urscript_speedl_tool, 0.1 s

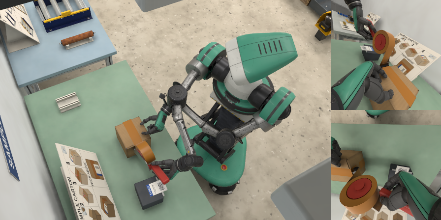R 14 1377 524, -97 21 13, 20 98 -8, 16, tips 14 29 124, 18 61 126, 4 59 124, -13 58 120, -27 59 109. L -49 1442 752, -87 48 -13, -15 0 99, 23, tips 15 -20 124, 15 -72 125, 6 -43 74, -9 -41 66, -21 -39 60. Base. Camera 1577, 4 86 51, 100 -5 0

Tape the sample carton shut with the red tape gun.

speedl(in_tool([0.006, 0.043, 0.014, 0.00, 0.00, 0.00]), a=5) # right
rq_move(253) # right
set_thumb([0.000, 0.000, 0.000]) # right
set_index([0.000, 0.000, 0.000]) # right
set_middle([0.000, 0.000, 0.000]) # right
set_ring([0.000, 0.000, 0.000]) # right
set_little([0.000, 0.000, 0.000]) # right
speedl(in_tool([0.000, 0.000, 0.000, 0.00, 0.00, 0.00]), a=5) # left
rq_move(197) # left
set_thumb([0.000, 0.000, 0.000]) # left
set_index([0.000, 0.000, 0.000]) # left
set_middle([0.000, 0.000, 0.000]) # left
set_ring([0.000, 0.000, 0.000]) # left
set_little([0.000, 0.000, 0.000]) # left
set_base([0.000, 0.000, 0.00])
